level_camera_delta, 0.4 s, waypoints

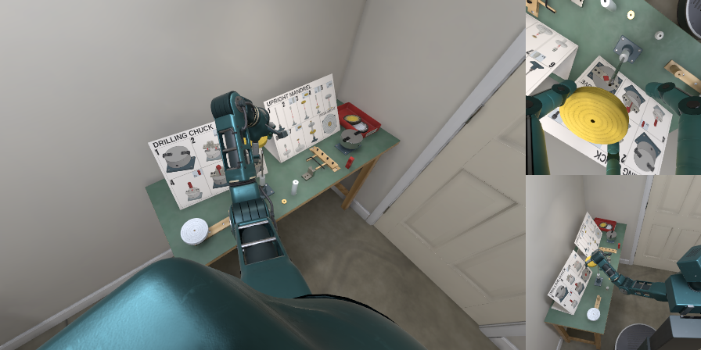R -29 529 538, -3 97 25, -81 12 -57, 104, tips 0 -62 153, 48 28 153, -55 32 152. Base. Head 46 52. Camera 825, 0 79 61, 100 0 0

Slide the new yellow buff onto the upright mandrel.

R517507481500499500476t500512500i493496500m515493500 B500500500
